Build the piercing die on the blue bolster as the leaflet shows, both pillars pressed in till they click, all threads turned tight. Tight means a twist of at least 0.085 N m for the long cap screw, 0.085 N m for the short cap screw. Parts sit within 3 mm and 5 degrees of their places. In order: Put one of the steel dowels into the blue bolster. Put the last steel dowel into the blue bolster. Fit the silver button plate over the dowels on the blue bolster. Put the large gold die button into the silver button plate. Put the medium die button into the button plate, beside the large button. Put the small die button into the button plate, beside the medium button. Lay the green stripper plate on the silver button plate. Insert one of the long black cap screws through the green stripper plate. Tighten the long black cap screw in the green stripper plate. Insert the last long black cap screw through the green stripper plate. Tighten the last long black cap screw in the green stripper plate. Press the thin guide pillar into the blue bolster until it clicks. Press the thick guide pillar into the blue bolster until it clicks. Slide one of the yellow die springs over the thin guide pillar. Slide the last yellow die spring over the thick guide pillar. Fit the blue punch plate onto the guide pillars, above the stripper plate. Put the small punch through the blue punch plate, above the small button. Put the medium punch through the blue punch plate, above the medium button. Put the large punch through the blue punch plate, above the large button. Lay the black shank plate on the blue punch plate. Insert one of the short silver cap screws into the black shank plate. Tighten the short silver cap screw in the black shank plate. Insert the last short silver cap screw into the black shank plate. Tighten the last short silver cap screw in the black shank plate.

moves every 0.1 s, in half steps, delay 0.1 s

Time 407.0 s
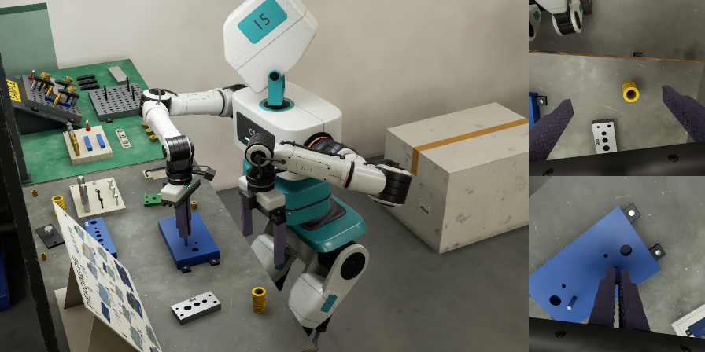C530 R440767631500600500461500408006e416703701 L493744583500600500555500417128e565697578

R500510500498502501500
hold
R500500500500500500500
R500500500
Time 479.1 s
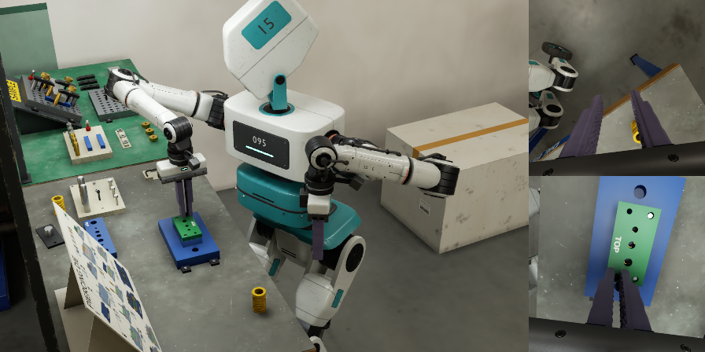C530 R438766654500600500405500470009e391691713 L526744578500600500489500401039e596701592

R497504502501616502500
R499504503501614502500e513472501
R499504503500614500500
R499504503500616500500e517470503
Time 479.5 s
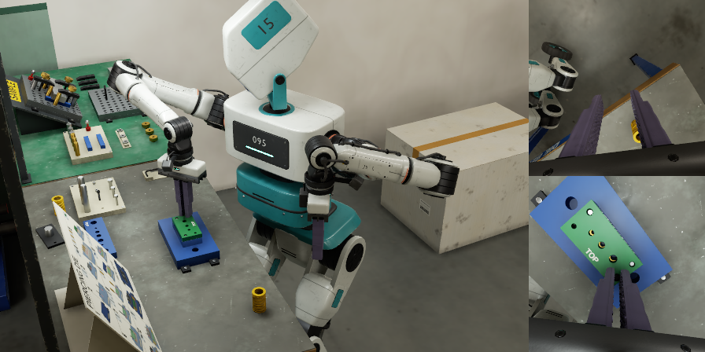C530 R438766654500600499415500553009e393686714 L526744578500600500489500401039e596701592

R499502503502616499500
R499502503502614499500
R501502502503614501500e523468499
R500502500501614502500
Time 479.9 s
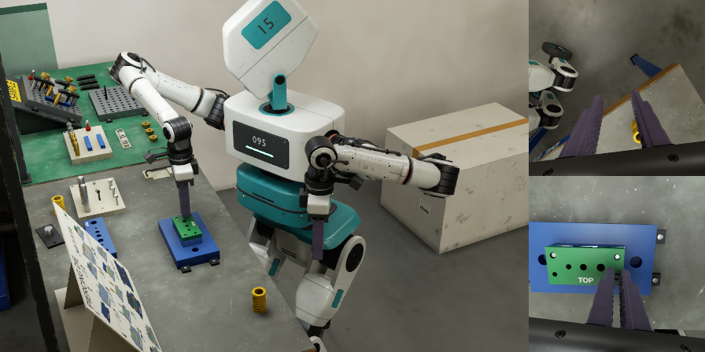C530 R438766654500600499485501599009e397680715 L526744578500600500489500401039e596701592

R500502500500606500500
R500502500500566500500
R500502500500524500500
hold
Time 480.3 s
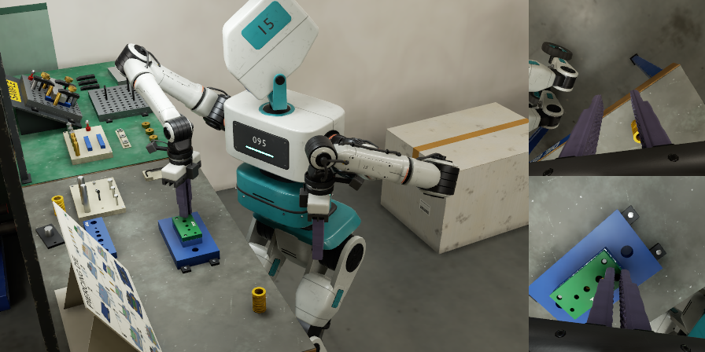C530 R438766654500600500545500589009e401674715 L526744578500600500489500401039e596702592

hold
R500502500500498500510
R500502500500498500509
hold
hold
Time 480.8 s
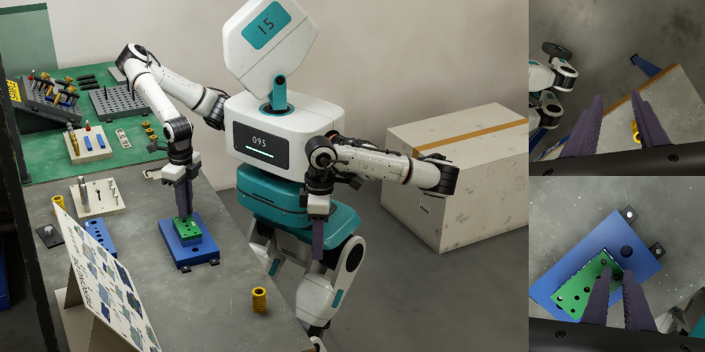C530 R438766654500600500546500589018e401674715 L526744578500600500489500401039e596701592

R500500500500492500500
R500500500500452500500
R500500500500408500500e482522495
R501500497500388500500
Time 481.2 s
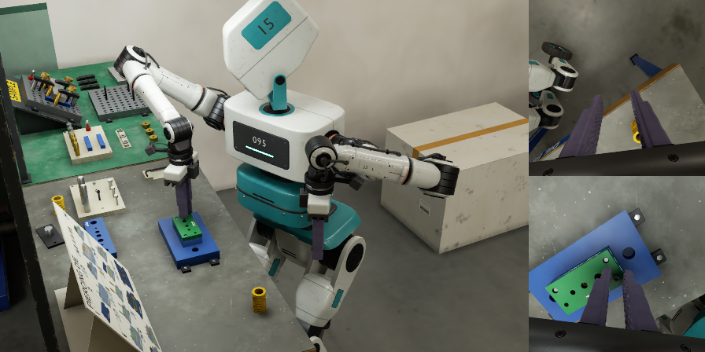C530 R438766654500600500522500597018e400675715 L526744578500600500489500401039e596701592

R502500499500384500500
R500500500500384500500
R498500501500384500500e484526498
R500500500500384500500
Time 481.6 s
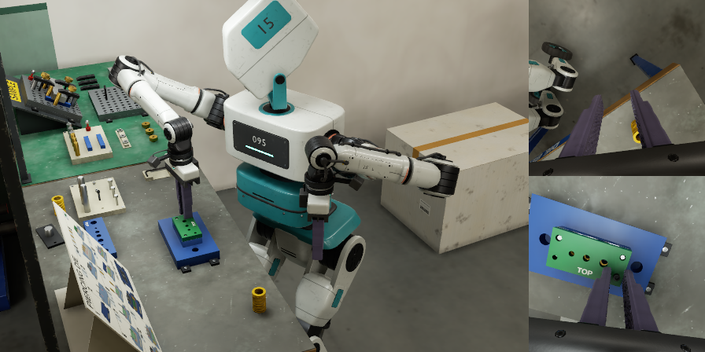C530 R438766654500600500440500580018e395682714 L526744578500600500489500401039e596701592

R502500499500384500500
R500500500500384500500
R500500500500384500500e490522500
R500500500500384500500
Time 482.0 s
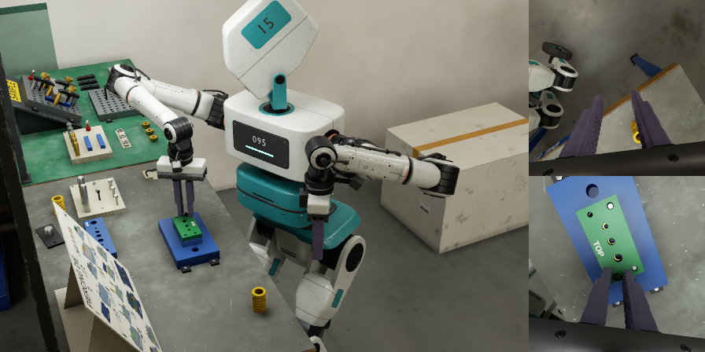C530 R438766654500600500400500505018e392688713 L526744578500600500489500401039e596701592

R500500500500384500500
R500500500502384499500e491520497
R500500500502384499500
R500500500500384500500
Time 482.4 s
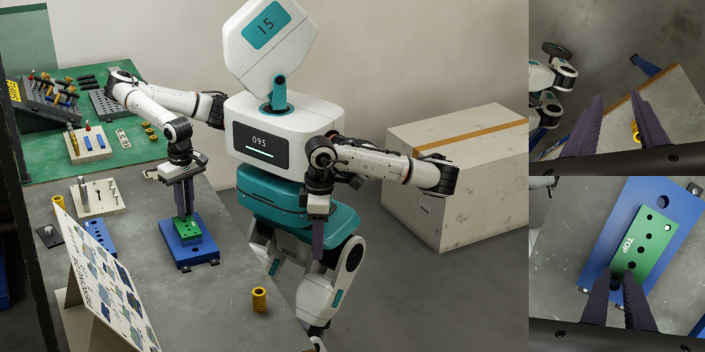C530 R438766654500600500432500426018e390693712 L526744578500600500489500401039e596701592

R500502500500384500500
R500502500500384500500e495518496
R500500500500384500500
R500498500500384500500
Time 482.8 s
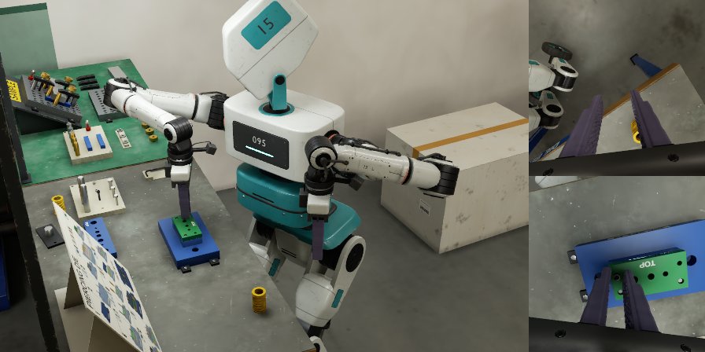C530 R438766654500600500513500401018e389698711 L526744578500600500489500401039e596701592

R500500500500384500500e495518496
R500500500500384500500
R500500500500382500500
R500502500501384502500e497518492
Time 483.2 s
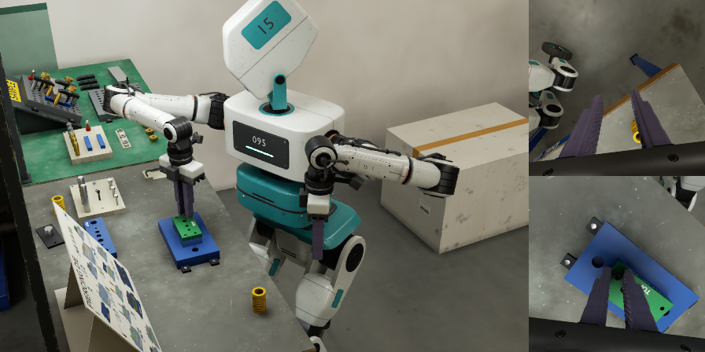C530 R438766654500600500585499447018e388702711 L526744578500600500489500401039e596701592

R500500500501384502500
R502500499500384500500e498512497
R500500500500392500483
R500500500500432500500
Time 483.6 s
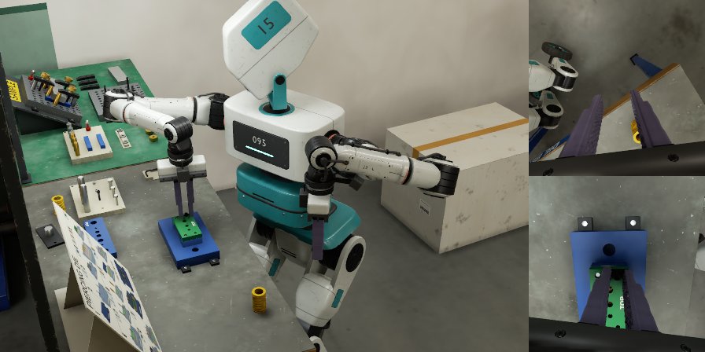C530 R438766654500600500595500531018e387706709 L526744578500600500489500401039e596701592

R500500500500476500500
hold
R500500500500508500500
R500500500500550500500
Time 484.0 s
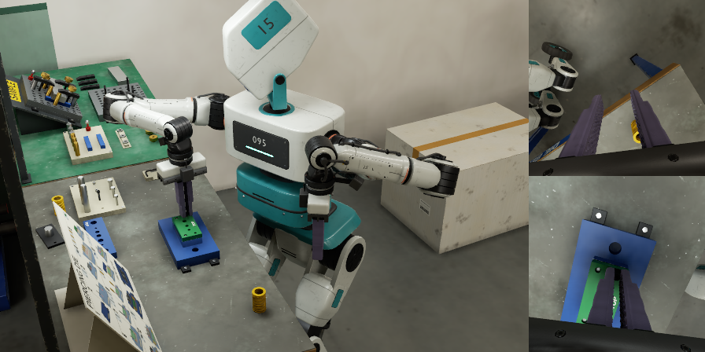C530 R438766654500600500587500549009e387707709 L526744578500600500489500401039e596701592

R500500500500592500500e502484503
R500500500500612500500
R500500500500616500500
R500500500500616500500e505480504
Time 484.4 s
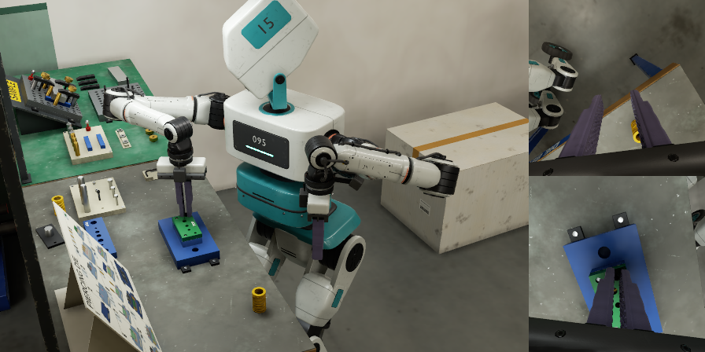C530 R438766654500600500599500483009e387705710 L526744578500600500489500401039e596701592

R500500500500616500500
R500500500500616500500
R500500500500616500500e505478504
R500500500500616500500
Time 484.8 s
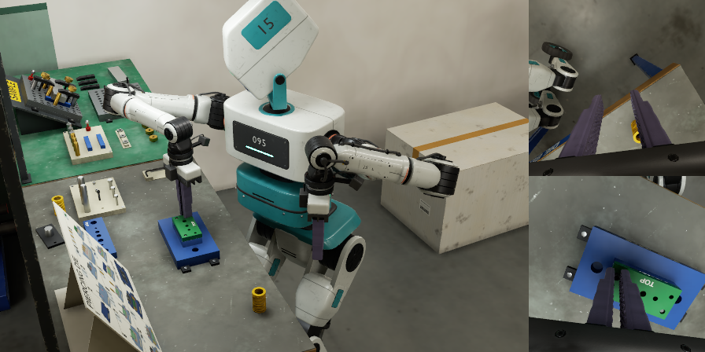C530 R438766654500600500550500413009e388701711 L526744578500600500489500401039e596701592

R500500500500616500500
R498500501500616500500e508478504
R498500501500616500500
R498500501500616500500
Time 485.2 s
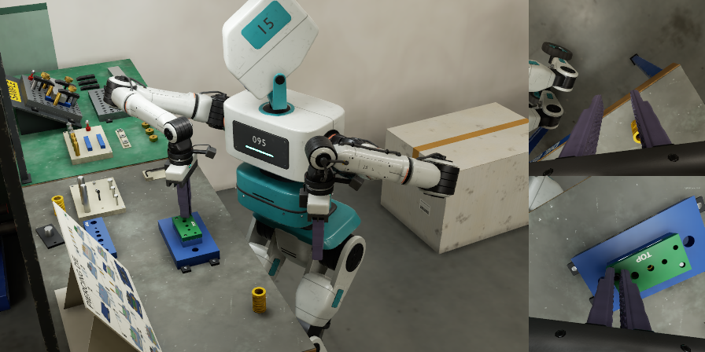C530 R438766654500600500466500406009e389696712 L526744578500600500489500401039e596701592

R500500500500616500500e509474503
R500500500500616500500
R498500501500616500500
R498500501500616500500e512474504
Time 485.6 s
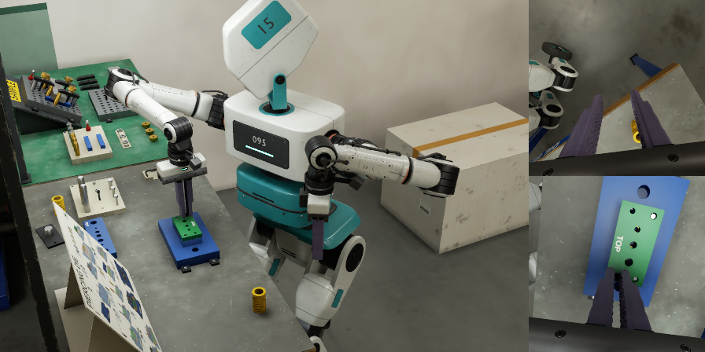C530 R438766654500600500406500466009e391691713 L526744578500600500489500401039e596701592

R498500501500616500500
R498500501501618502500
R498500501501616502500e516472502
R498500501500616500500
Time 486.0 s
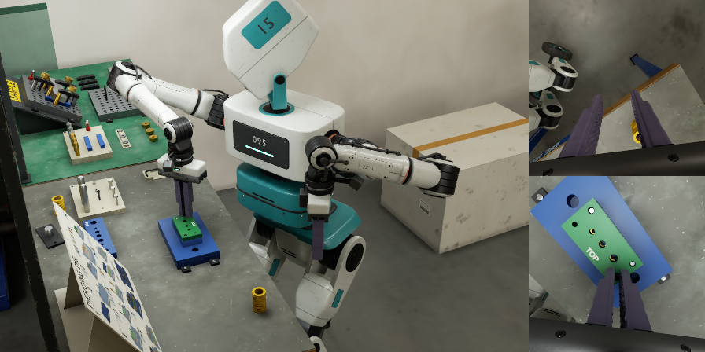C530 R438766654500600500414500551009e393686713 L526744578500600500489500401039e596701592

R498500501500616500500
R498500501501616502500e520468501
R498500501501616502500
R498500501500616500500
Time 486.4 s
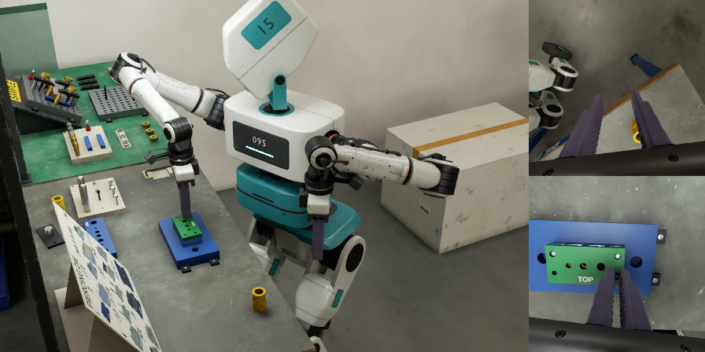C530 R438766654500600500484500599009e397680714 L526744578500600500489500401039e596701592

R498500501500608500500e524466500
R498500501501568502500
R498500501501524502500
hold
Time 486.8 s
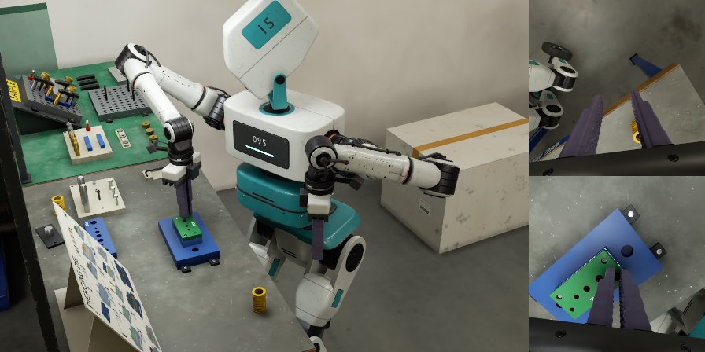C530 R438766654500600499545500589009e401674715 L526744578500600500489500401039e596701592

hold
R498500501500500500510
R498500501500500500509
hold
hold
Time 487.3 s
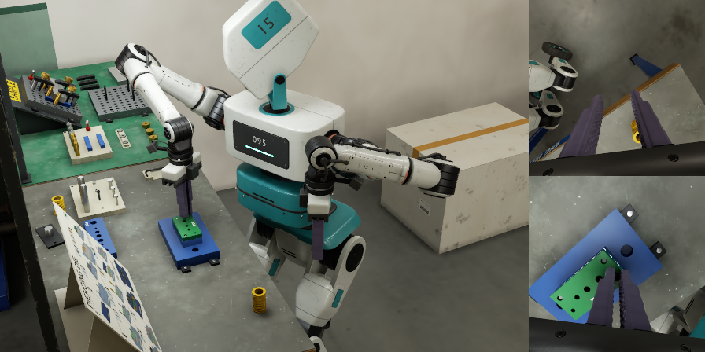C530 R438766654500600499546500589010e401674715 L526744578500600500489500401039e596701592

hold
hold
R499500498500492500500
R500500500500450500500
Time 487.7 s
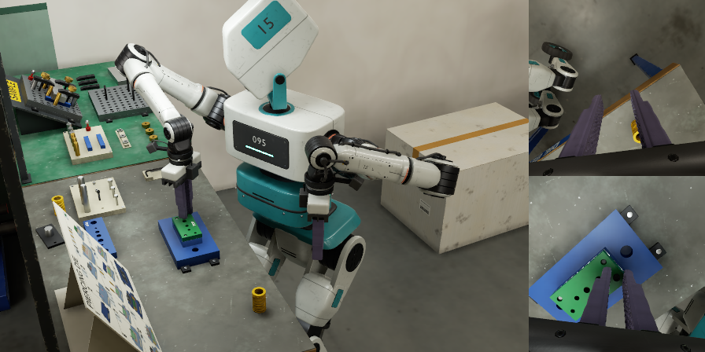C530 R438766654500600500545500589018e401674715 L526744578500600500489500401039e596701592

R500500500500406500500
R502502499500388500500
R502502499500384500500
R500500500500384500500e485526496
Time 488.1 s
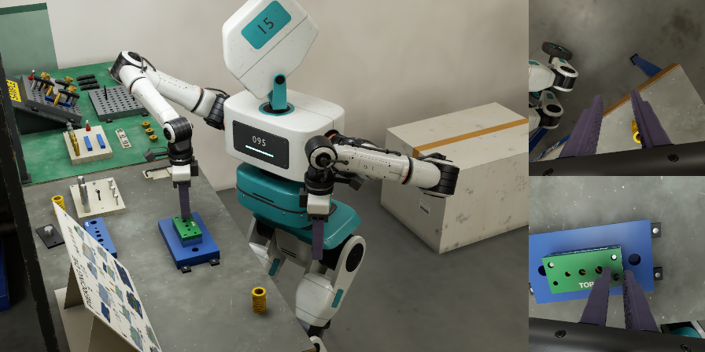C530 R438767654500600500479500598018e397679714 L526744578500600500489500401039e596701592

R498500501500384500500
R500500500500384500500
R500500500500384500500
R500500500500384500500e491522497
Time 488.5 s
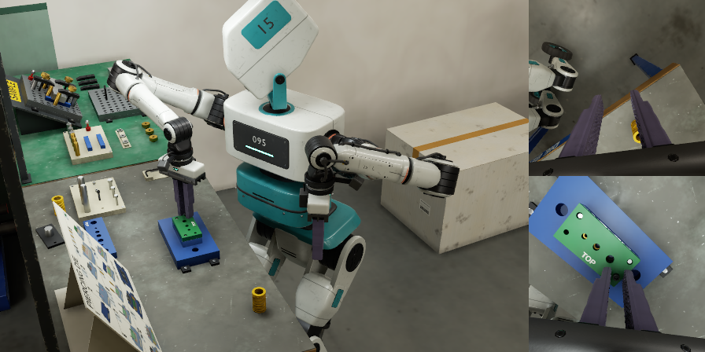C530 R438766654500600500411500546018e393685714 L526744578500600500489500401039e596701592

R500500500500384500500
R502500499500384500500
R500500500500384500500
R500500500500384500500e492520496
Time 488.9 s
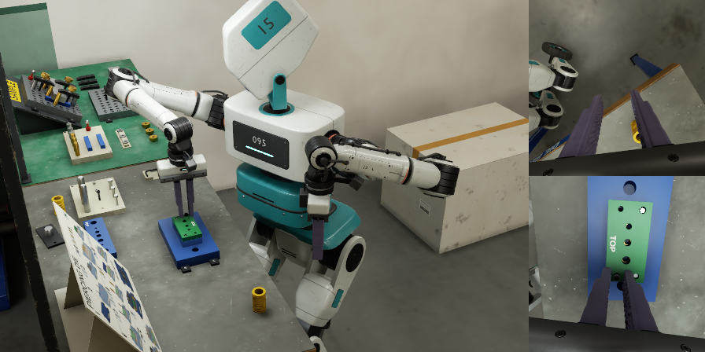C530 R438766654500600500408500462018e391691713 L526744578500600500489500401039e596701592

R500500500500384500500
R500500500500384500500
R500502500502384499500e494520494
R500500500500384500500
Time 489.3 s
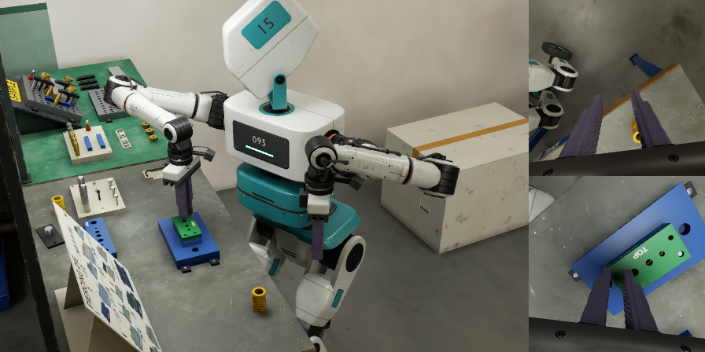C530 R438766654500600500471500404018e389696712 L526744578500600500489500401039e596701592

R502500499500384500500
R500500500501384502500e495516496
R500500500500384500500
R500500500500384500500
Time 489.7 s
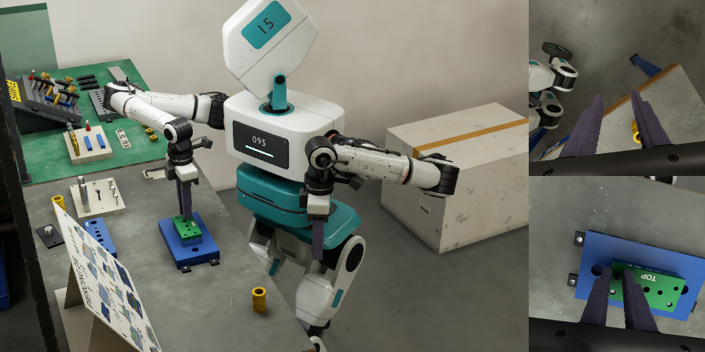C530 R438766654500600500555500416018e388700711 L526744578500600500489500401039e596701592

R500502500500384500500e497518495
R500500500501384502500
R500500500501384502500
R500500500500384500500e498516497
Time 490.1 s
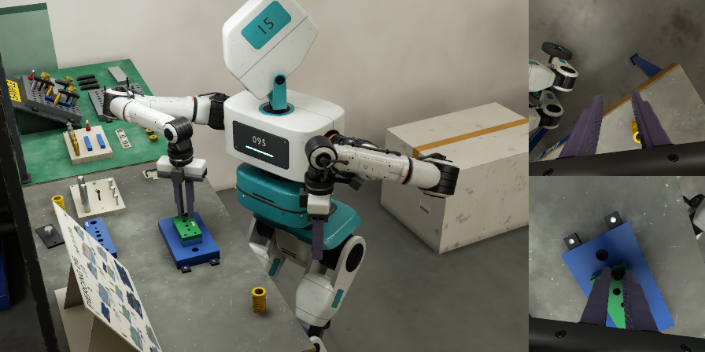C530 R438766654500600500599500488018e387704710 L526744578500600500489500401039e596701592

R500500500500392500483
R500500500500432500500
R500500500500476500500
hold
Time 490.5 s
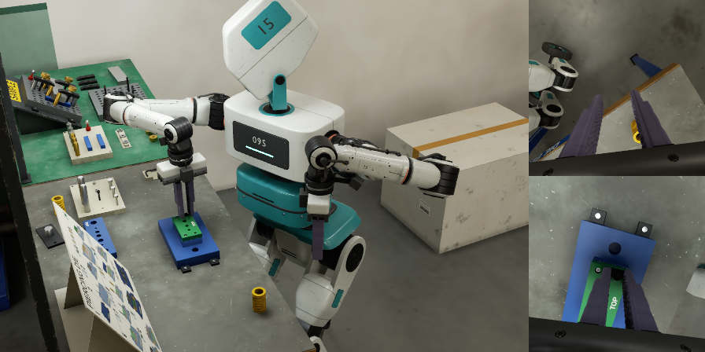C530 R438766654500600500587500549018e387708709 L526744578500600500489500401039e596701592

hold
hold
R499500498500508500500
R499500498500548500500
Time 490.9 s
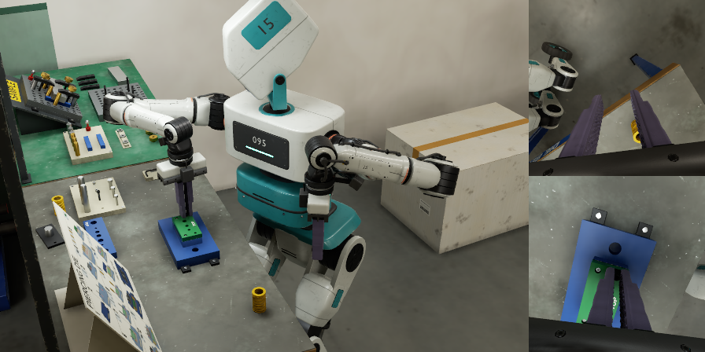C530 R438766654500600500587500549009e387708709 L526744578500600500489500401039e596701592

R499500498500592500500e502484503
R500500500500614500500
R500500500500618500500e503480505
R499500498500616500500
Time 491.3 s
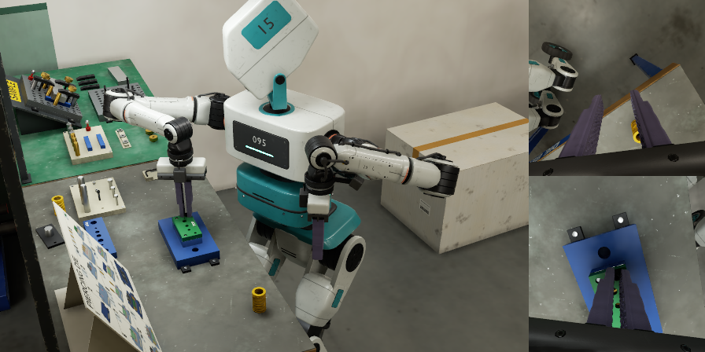C530 R438766654500600500599500483009e387705709 L526744578500600500489500401039e596701592

R499500498500616500500e505478504
R499500498500616500500
R497500499501616502500
R497500499501616502500e505478504
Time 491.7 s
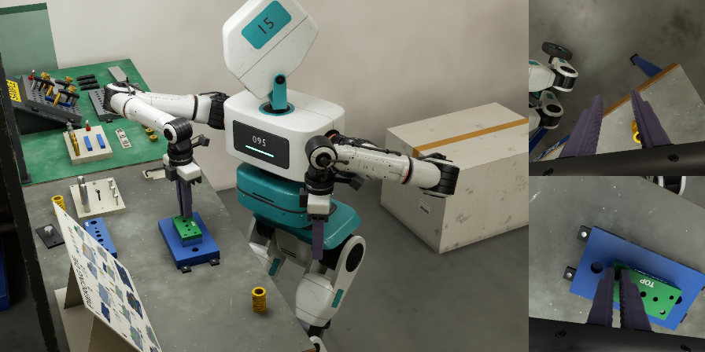C530 R438766654500600500550500414009e388701711 L526744578500600500489500401039e596701592

R497500499500616500500
R497500499498616501500
R497500499499618503500e508476504
R498500501501618502500
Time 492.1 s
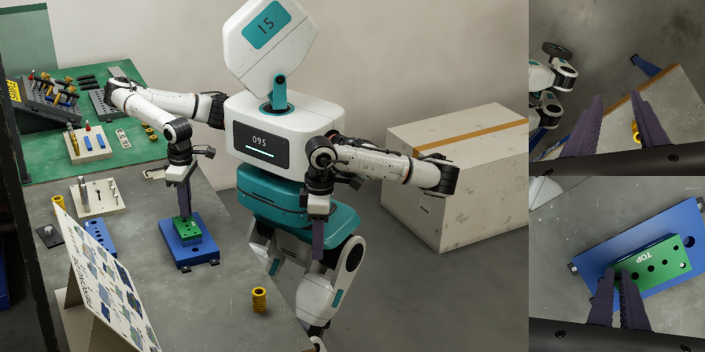C530 R438767654500600500466500406009e389697711 L526744578500600500489500401039e596701592

R498500501500616500500
R498500501500616500500e509474506
R498500501501616502500
R498500501501616502500
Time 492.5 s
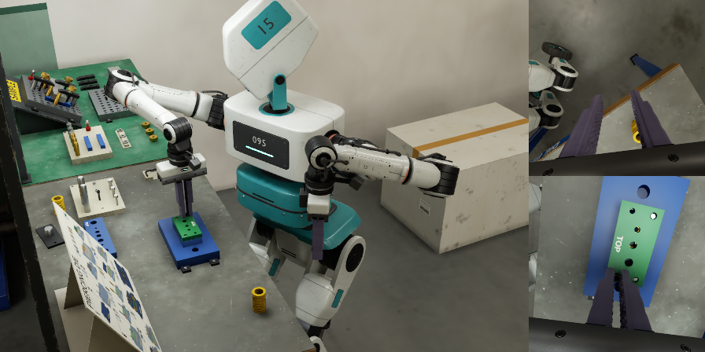C530 R438767654501600500406500467009e391692713 L526744578500600500489500401039e596701592

R498500501501616502500e512472504
R498500501501616502500
R498500501501616502500
R498500501501616502500
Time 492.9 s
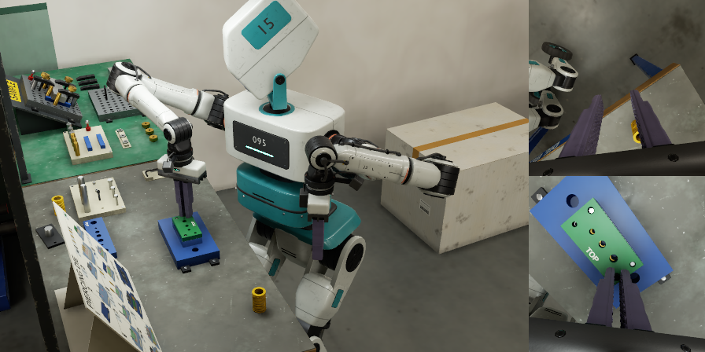C530 R438767654500600500414500551009e393686713 L526744578500600500489500401039e596701592

R498500501501616502500e518468502
R498500501501616502500
R498500501501616502500
R498500501501616502500e523464501
